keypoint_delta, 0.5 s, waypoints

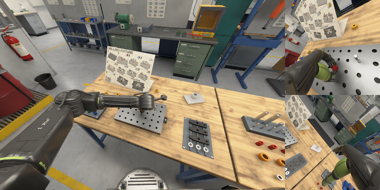R 463 97 216, 0 100 0, -2 0 100, 96, tips 15 -12 123, 21 106 124, 4 106 125, -13 107 122, -28 104 102. L -8 524 374, -1 100 -1, 36 0 -93, 14, tips 16 -31 124, 24 -61 125, 6 -59 125, -10 -43 56, -22 -41 51. Base. Head -1 46. Camera 572, 0 72 69, 100 0 0

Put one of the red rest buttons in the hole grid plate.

R500500499500499500500499500 L500506500495501512505501487t501495499i500501500m500502500r500500500l500500500 B500500500
